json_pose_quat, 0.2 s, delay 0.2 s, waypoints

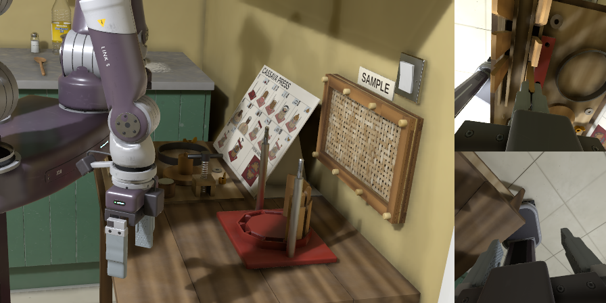R 311 -158 143, 0 0 -100, 0 -100 0, 94. L -11 584 145, 0 0 -100, 86 50 0, 7. Base. Camera 653 -962 624, -23 92 -33, 96 26 7
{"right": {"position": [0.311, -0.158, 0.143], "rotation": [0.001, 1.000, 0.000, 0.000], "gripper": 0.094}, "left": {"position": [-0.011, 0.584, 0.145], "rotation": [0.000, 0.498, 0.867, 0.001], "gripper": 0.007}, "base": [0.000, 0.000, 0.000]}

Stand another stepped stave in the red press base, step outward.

{"right": {"position": [0.311, -0.159, 0.143]}, "left": {"position": [0.052, 0.572, 0.181], "rotation": [-0.001, 0.604, 0.797, -0.001], "gripper": 0.000}, "base": [0.001, 0.000, -0.001]}
